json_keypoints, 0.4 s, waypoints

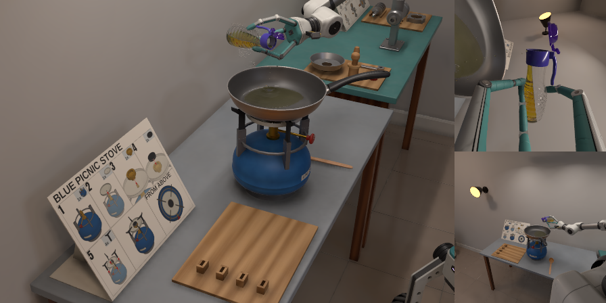R 828 -329 422, 95 31 0, 19 -57 80, 37, tips 0 -16 196, 8 39 198, -7 -17 190. Base. Camera 1377 1233 1089, -25 -81 -53, -96 28 1
{"arm": {"points": [714.1, -365.6, 422.3, 822.9, -312.4, 399.0, 833.6, -345.0, 444.9], "thumb": [0.0, -16.5, 196.4], "index": [7.8, 38.9, 197.8], "middle": [-7.5, -17.5, 189.9]}, "base": [0.0, 0.0, 0.000]}

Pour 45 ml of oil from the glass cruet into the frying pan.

{"arm": {"points": [715.0, -367.9, 413.1, 823.4, -314.8, 396.2, 834.3, -345.5, 423.3], "thumb": [-2.0, 9.7, 186.3], "index": [-21.2, -11.9, 179.6], "middle": [16.7, -9.5, 183.1]}, "base": [-0.1, 0.0, 0.000]}
